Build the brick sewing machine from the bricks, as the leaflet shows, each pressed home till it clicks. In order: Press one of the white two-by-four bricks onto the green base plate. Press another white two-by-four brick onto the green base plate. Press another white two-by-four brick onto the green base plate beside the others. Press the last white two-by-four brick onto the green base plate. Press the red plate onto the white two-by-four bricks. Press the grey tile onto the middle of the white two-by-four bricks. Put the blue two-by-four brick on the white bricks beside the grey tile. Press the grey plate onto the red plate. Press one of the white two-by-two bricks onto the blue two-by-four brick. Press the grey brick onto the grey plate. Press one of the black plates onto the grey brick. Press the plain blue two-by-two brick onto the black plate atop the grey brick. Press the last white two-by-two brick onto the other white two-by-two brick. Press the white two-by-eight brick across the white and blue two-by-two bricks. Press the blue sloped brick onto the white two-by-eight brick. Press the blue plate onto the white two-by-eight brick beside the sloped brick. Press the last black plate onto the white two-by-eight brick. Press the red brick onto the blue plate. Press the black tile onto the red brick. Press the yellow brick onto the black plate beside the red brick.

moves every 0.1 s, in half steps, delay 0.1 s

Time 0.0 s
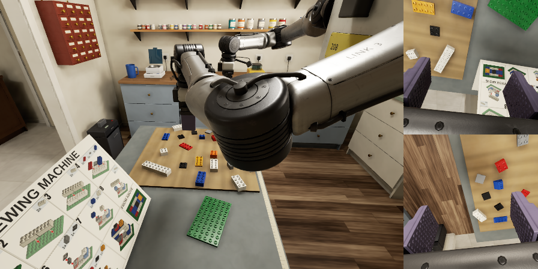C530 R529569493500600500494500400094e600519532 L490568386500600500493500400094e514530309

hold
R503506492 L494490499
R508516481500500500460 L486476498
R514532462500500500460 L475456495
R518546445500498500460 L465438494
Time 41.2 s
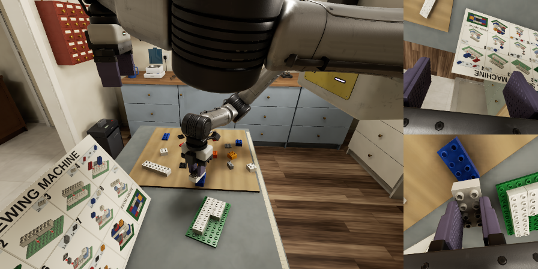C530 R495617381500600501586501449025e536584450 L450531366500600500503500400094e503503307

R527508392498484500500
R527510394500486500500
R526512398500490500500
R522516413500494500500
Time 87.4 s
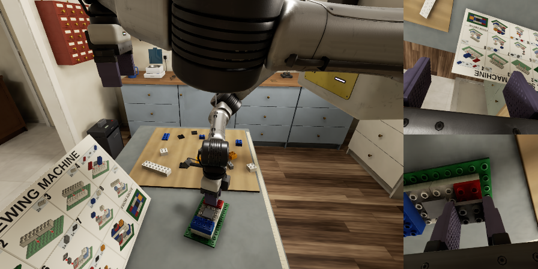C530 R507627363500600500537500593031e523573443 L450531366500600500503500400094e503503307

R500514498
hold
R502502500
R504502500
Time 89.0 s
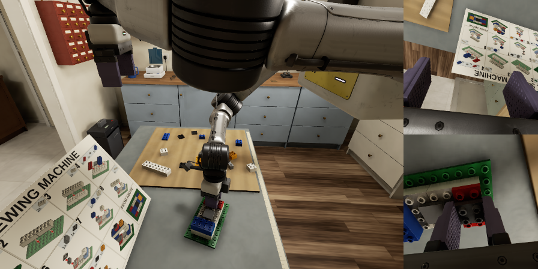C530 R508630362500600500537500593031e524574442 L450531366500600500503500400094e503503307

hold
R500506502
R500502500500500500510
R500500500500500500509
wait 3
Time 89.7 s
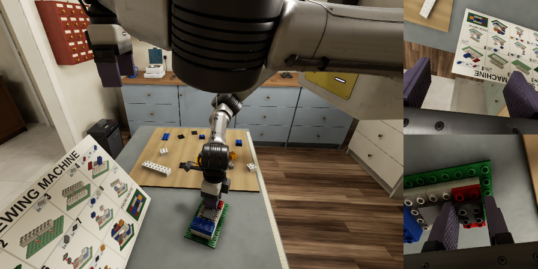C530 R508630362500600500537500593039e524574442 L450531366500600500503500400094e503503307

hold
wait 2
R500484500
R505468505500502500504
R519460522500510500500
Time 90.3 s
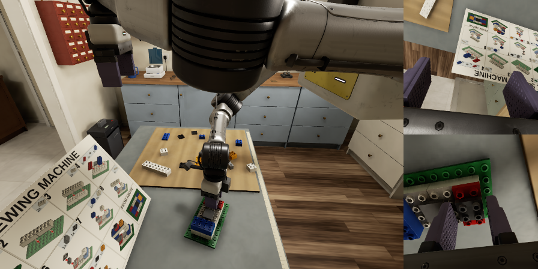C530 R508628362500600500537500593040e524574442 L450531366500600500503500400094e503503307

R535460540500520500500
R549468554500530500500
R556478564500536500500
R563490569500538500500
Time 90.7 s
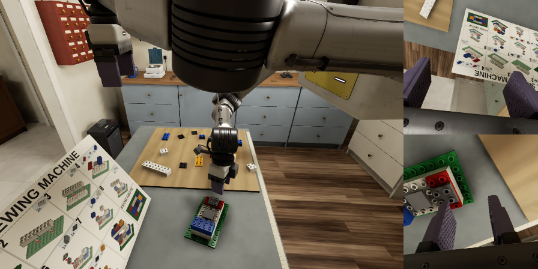C530 R516620371499600499552501585044e525575451 L450531366500600500503500400094e503503307

R563496571502538498500
R563500569502538498500
R561502569500538500500
R563506569500538500500
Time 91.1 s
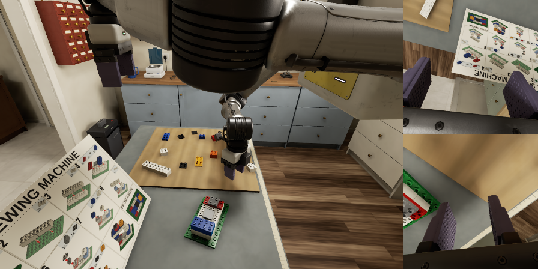C530 R529619386500600500574500568044e534579465 L450531366500600500503500400094e503503307

R563510569500538500500
R560512565500538500500
R556516564502536498500
R549520556502528498500
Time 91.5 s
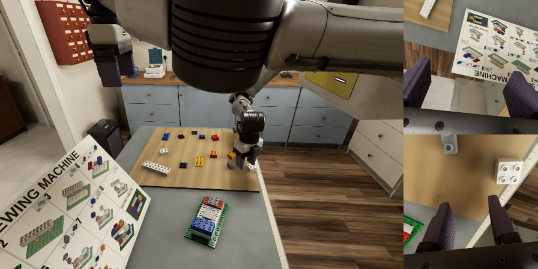C530 R541621400499600499590501545044e547582480 L450531366500600500503500400094e503503307

R542522547500520500500
R530522533500510500500
R519520520
R507512507
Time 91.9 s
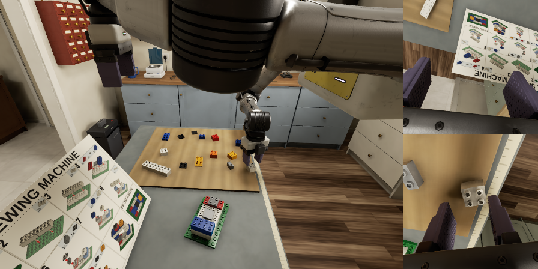C530 R549625409500600500594500533044e557582490 L450531366500600500503500400094e503503307

hold
hold
R500510500
R500520500
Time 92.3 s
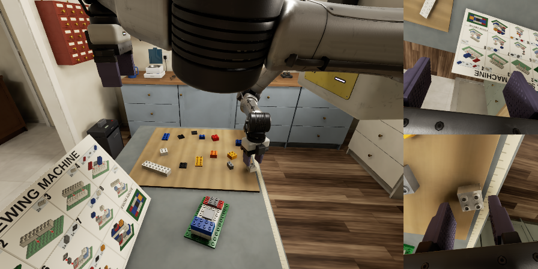C530 R550626410500600500594500533044e558581491 L450531366500600500503500400094e503503307

R500528500
R500530500
R502526500
R502518500
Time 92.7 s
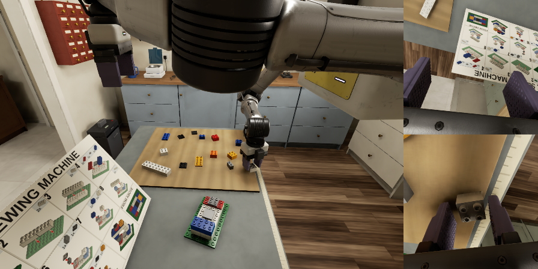C530 R550632410500600500594500533044e559582491 L450531366500600500503500400094e503503307

R500510500
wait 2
R500500500500500500460
R500500500500500500460
R500500500500500500460
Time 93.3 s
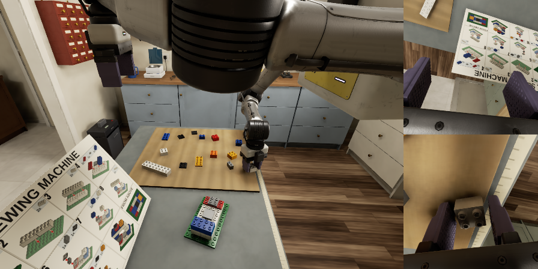C530 R550634410500600500594500533044e560583491 L450531366500600500503500400094e503503307

hold
R500500500500500500466
hold
hold
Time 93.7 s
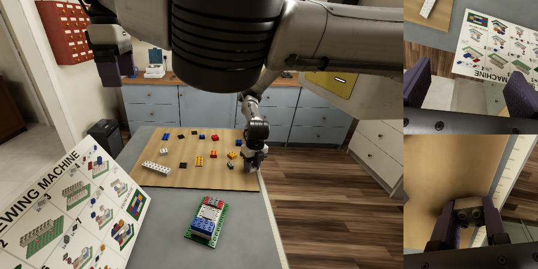C530 R550634410500600500594500533031e560583491 L450531366500600500503500400094e503503307

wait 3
R493490493
R486480482500502500500
R471474461500508500500
R461474444500514500500
R449474428500520500500
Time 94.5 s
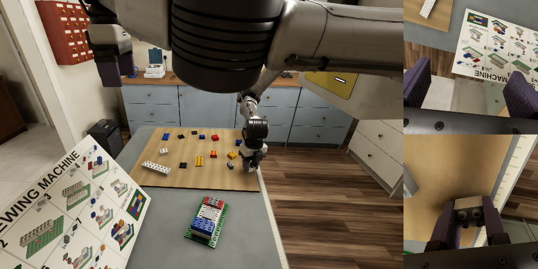C530 R547631406500600500595500531030e557584487 L450531366500600500503500400094e503503307

R442474418500526500500
R437476415500528502500
R437480413500528502500
R437482413500528500500
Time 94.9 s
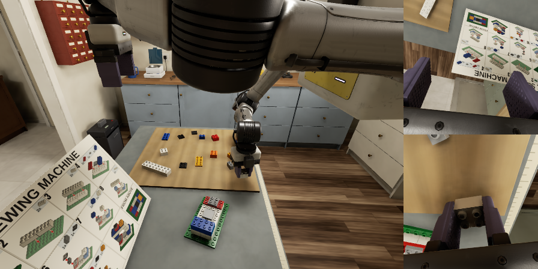C530 R535626390500600500599500514030e550588469 L450531366500600500503500400094e503503307

R437482413498530500500
R435484413498530502500
R435486415500528502500
R437490413500528500500
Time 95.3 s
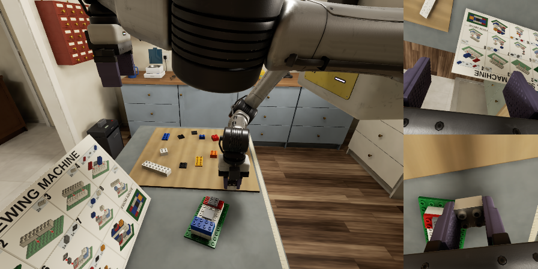C530 R522622371500600500600500492030e543589449 L450531366500600500503500400094e503503307

R437490413498528500500
R439494417500528502500
R440496423500526502500
R449502432498518502500
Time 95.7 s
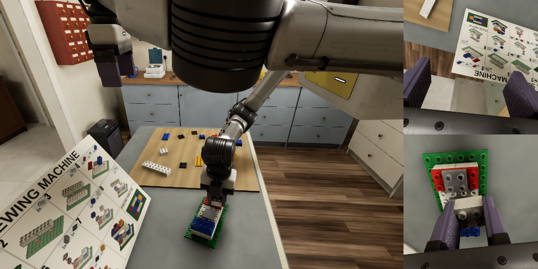C530 R509620353501600501596500472030e538585428 L450531366500600500503500400094e503503307

R459506447498510502500
R472510465
R483512478
R493510491
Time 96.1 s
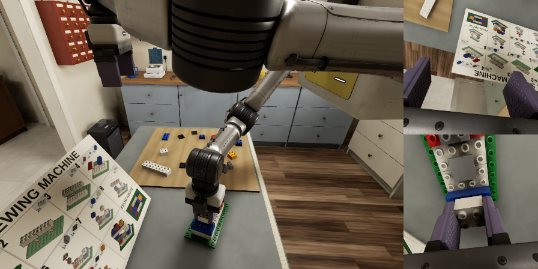C530 R500621341500600500593500463030e535579415 L450531366500600500503500400094e503503307

R498504498500500500500
hold
hold
hold
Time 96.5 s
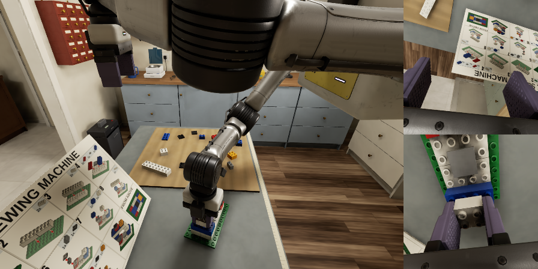C530 R499622340500600500593500463030e535578413 L450531366500600500503500400094e503503307

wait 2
R500508500
R498514502
R500512502
R500508500
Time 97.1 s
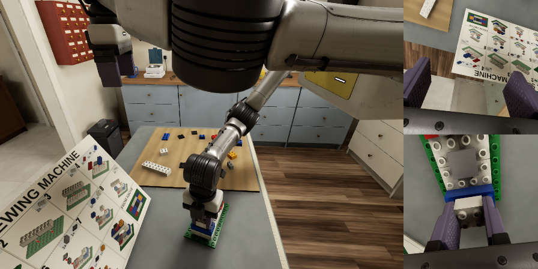C530 R499624340500600500593500463030e535578413 L450531366500600500503500400094e503503307

R498504496
hold
R502500498
R504500502
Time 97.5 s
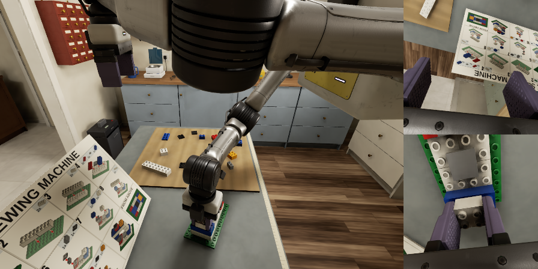C530 R499624339500600500593500463030e535578413 L450531366500600500503500400094e503503307

R502500504
R497502506
R496500500
R498500496
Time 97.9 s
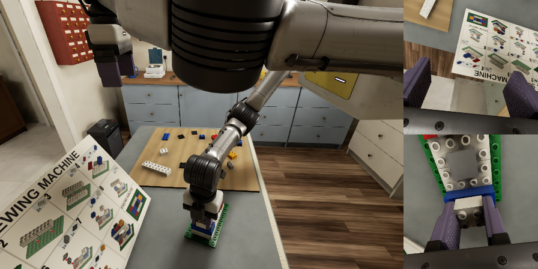C530 R499624340500600500593500463030e535578413 L450531366500600500503500400094e503503307

R500502496
R502506500
R502510502
R502516502
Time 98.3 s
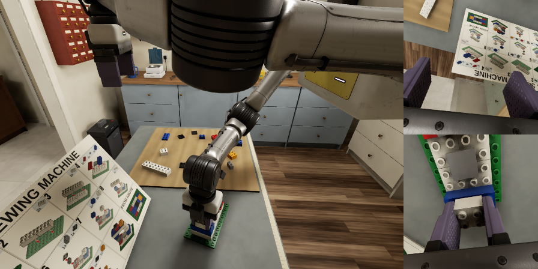C530 R499625340500600500593500463030e535578413 L450531366500600500503500400094e503503307

hold
hold
R500506500
R500502500500500500510
R500500500500500500509
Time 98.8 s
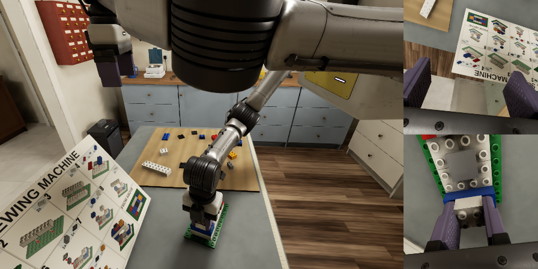C530 R499625340500600500593500463030e535578413 L450531366500600500503500400094e503503307

hold
hold
hold
hold
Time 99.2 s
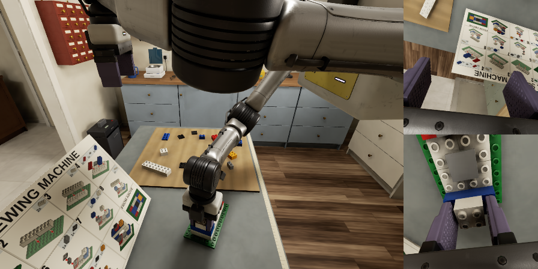C530 R499625340500600500593500463040e535578413 L450531366500600500503500400094e503503307

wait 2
R500486500
R500470504500500500488
R509460521500498500500
R518462546500494500500
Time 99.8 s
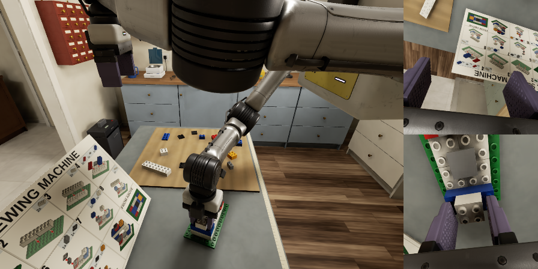C530 R499622340500600500593500463039e535578413 L450531366500600500503500400094e503503307

R529474573500484500500
R537484592502476500500
R540492600502470498500
R541496602502468498500
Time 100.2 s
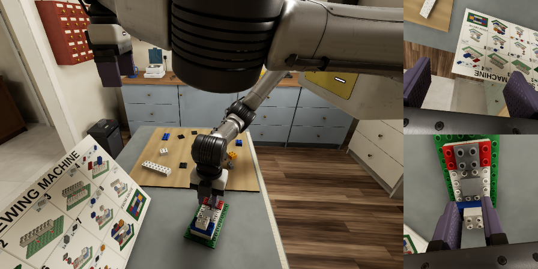C530 R504616353499600500596501473027e535583428 L450531366500600500503500400094e503503307

R541500602502468500500
R543504602500470500500
R543506602500470498500
R543508602502468498500
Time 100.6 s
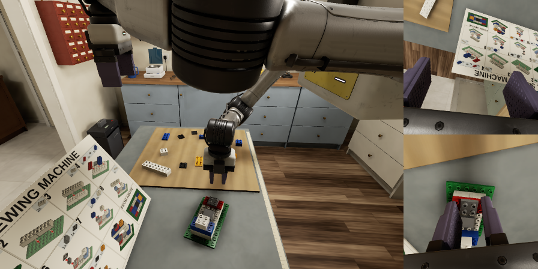C530 R512615374499600500600501495027e538586450 L450531366500600500503500400094e503503307

R541512602502468498500
R540516600500468498500
R540520596500470500500
R537524588502474500500
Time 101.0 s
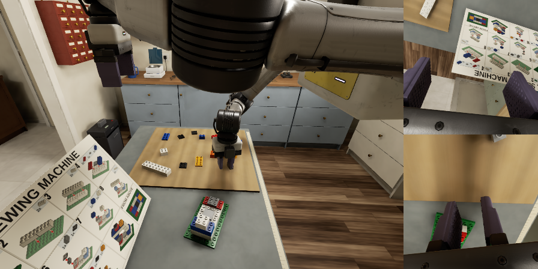C530 R520617393500600500599500515027e544584473 L450531366500600500503500400094e503503307

R531528571502480498500
R523530554500488498500
R512530535
R506526519500498500500
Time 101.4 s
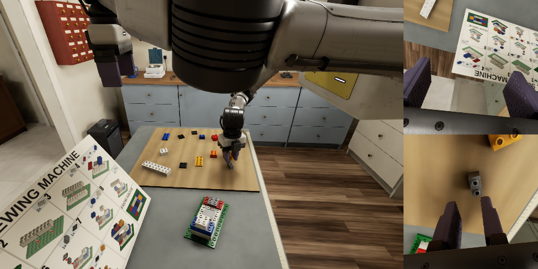C530 R527622410500600500595500532027e551579489 L450531366500600500503500400094e503503307

R503514506
hold
R500500500
hold
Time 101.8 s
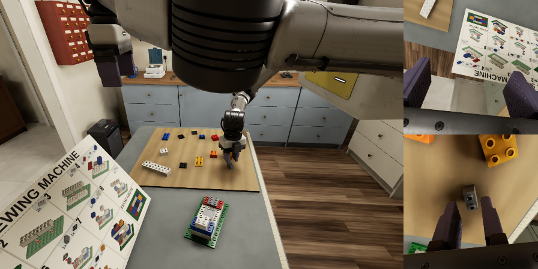C530 R528626414500600500594500533027e553579492 L450531366500600500503500400094e503503307

R500502500
R500510500
R500518500
R500526500500498500500
R500530498
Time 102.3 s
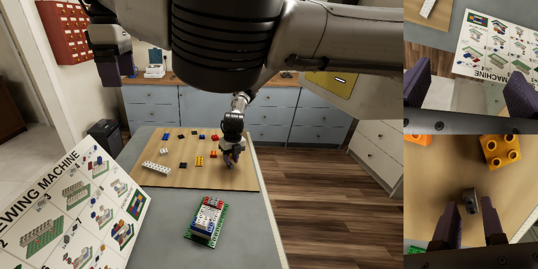C530 R528629414500600500594500534027e553579492 L450531366500600500503500400094e503503307

R500528500
R500520500
hold
R500502500
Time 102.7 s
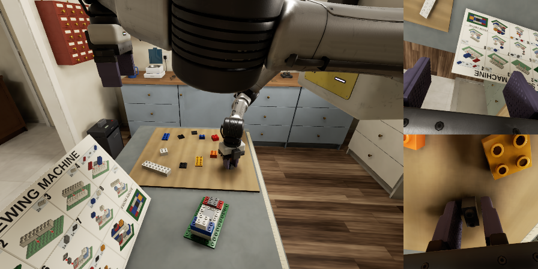C530 R528634414500600500594500534027e554580491 L450531366500600500503500400094e503503307

R500500500500498500472
hold
hold
hold
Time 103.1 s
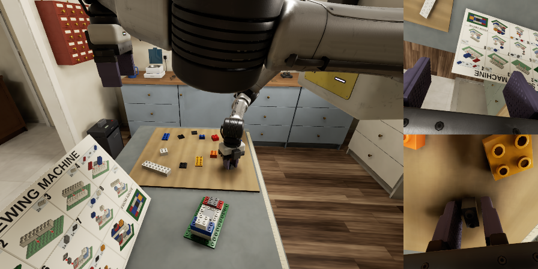C530 R528634414500600500594500535027e554580491 L450531366500600500503500400094e503503307

hold
hold
hold
hold
R497488492
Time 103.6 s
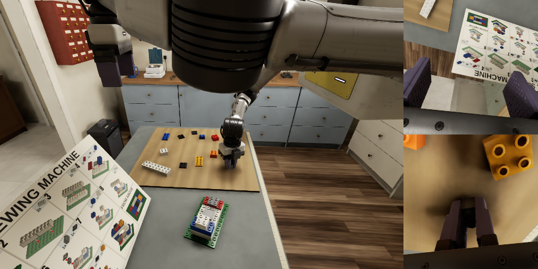C530 R528634414500600500594500535014e554580491 L450531366500600500503500400094e503503307

R492478483500496500500
R486472467500486500500
R482474454500478500500
R477476442500470500500
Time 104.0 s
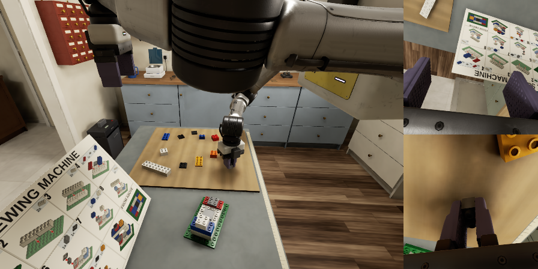C530 R526630409500600500591500541014e551580488 L450531366500600500503500400094e503503307

R474476437500466500500
R472478433500464500500
R472480433500464500500
R471484431500464500500
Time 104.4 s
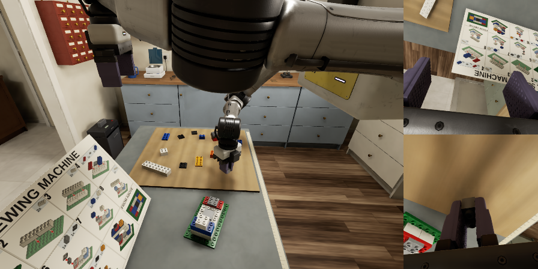C530 R521625395500600500578500562014e541580477 L450531366500600500503500400094e503503307

R473486431500464500500
R473488431500464500500
R472488433498464500500
R472492435498466500500
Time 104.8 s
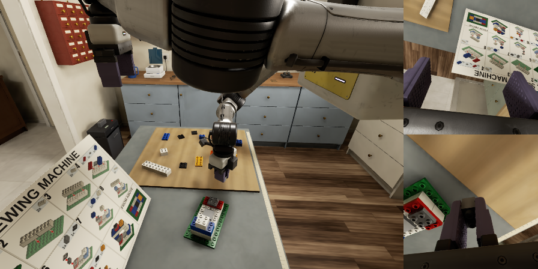C530 R516622383500600501561499579014e531578463 L450531366500600500503500400094e503503307

R474496439500468500500
R477500442500474500500
R480504448500480500500
R485512463
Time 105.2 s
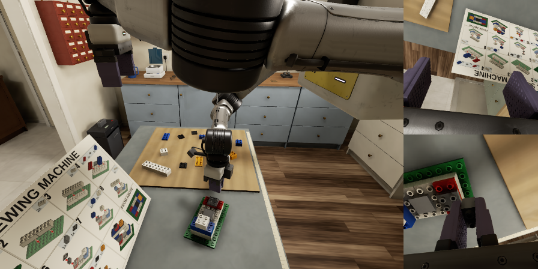C530 R510621369500600500542500591014e525575450 L450531366500600500503500400094e503503307

R491514479
R497510492
hold
R500500500498498500500
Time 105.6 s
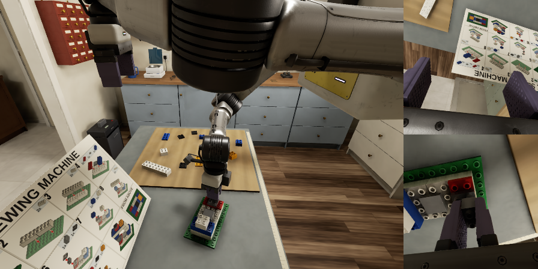C530 R508624364500600500538500593014e524574444 L450531366500600500503500400094e503503307

hold
R500500500500500500500
hold
hold
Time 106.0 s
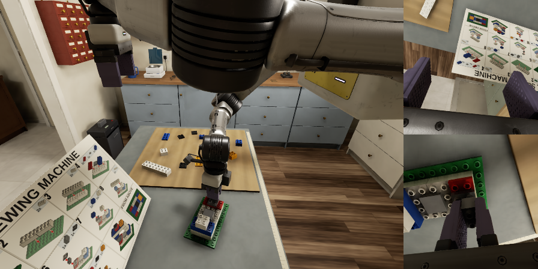C530 R508624364500600500537500593014e524574444 L450531366500600500503500400094e503503307

R500506500
R500512500
R500514500
R500508500
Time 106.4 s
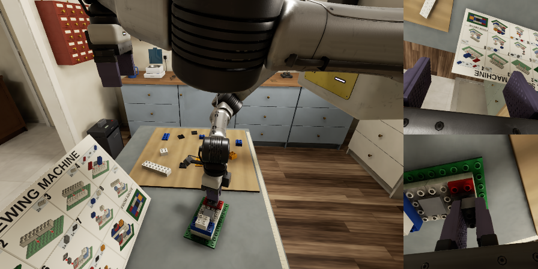C530 R508625364500600500537500593014e524575444 L450531366500600500503500400094e503503307

R502502498
R504500498
R502500502
R498500504
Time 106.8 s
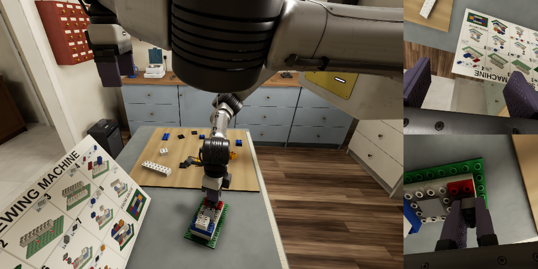C530 R508626363500600500537500593014e525575443 L450531366500600500503500400094e503503307

R494500503
R494500497
R500500496
R506500497
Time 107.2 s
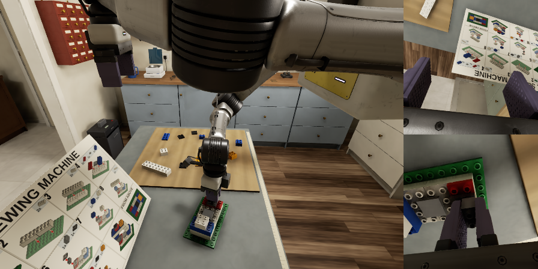C530 R508626364500600500537500593014e525575444 L450531366500600500503500400094e503503307

R504502500
R500506502
R498508502
R498510502
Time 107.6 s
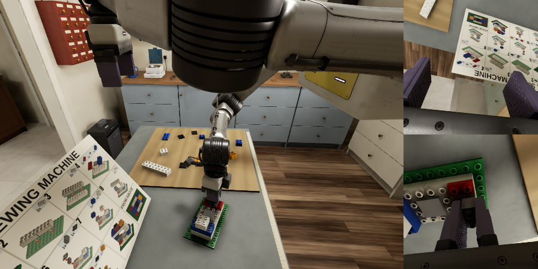C530 R508626363500600500537500593014e525575443 L450531366500600500503500400094e503503307

hold
hold
R500504500
R500500500500500500510
R500500500500500500509
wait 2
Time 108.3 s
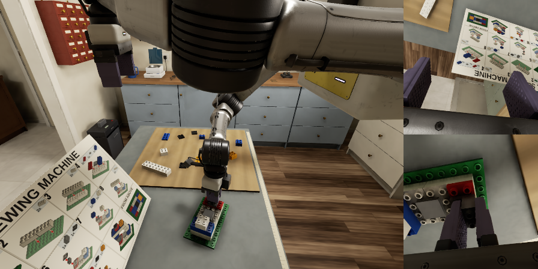C530 R508627364500600500537500593016e525575443 L450531366500600500503500400094e503503307

hold
hold
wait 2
R500484500
R498464502500500500520
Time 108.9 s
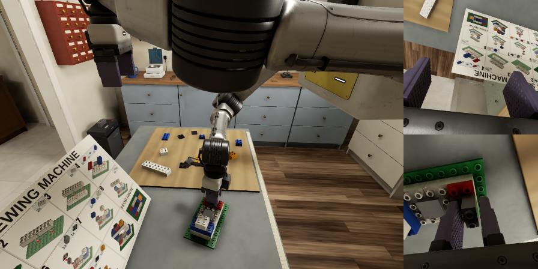C530 R508627364500600500537500593023e525575443 L450531366500600500503500400094e503503307

R490448513
R482444532500496500500
R465462563502490500500
R450486587502484500500
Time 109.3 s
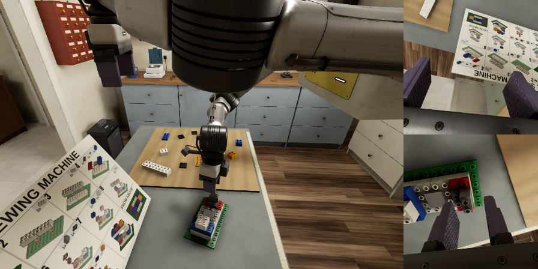C530 R506616368500600499535501594039e522572447 L450531366500600500503500400094e503503307

R444502600500480500500
R444508600500478500500
R443514598500478500500
R443518598500480500500
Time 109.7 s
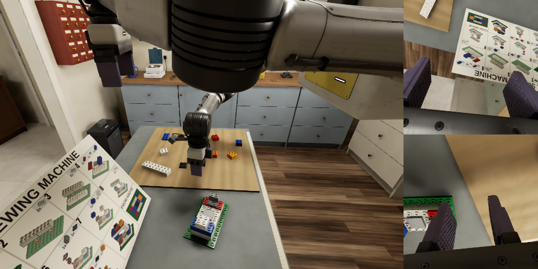C530 R495616386500600500523500597043e520566464 L450531366500600500503500400094e503503307

R445522595500480500500
R449524591500480500500
R455526576500484500500
R465526561500490500500
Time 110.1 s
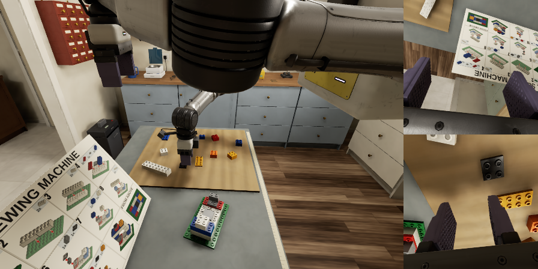C530 R483621406500600500508500600043e522561477 L450531366500600500503500400094e503503307

R477524539
R489522524
R495514509
hold
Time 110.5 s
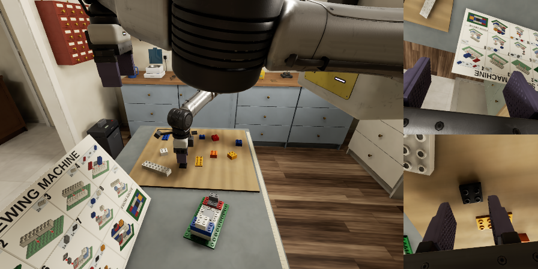C530 R478626416500600500504500600043e523560481 L450531366500600500503500400094e503503307

hold
hold
R500510500
R500522500
R502534500
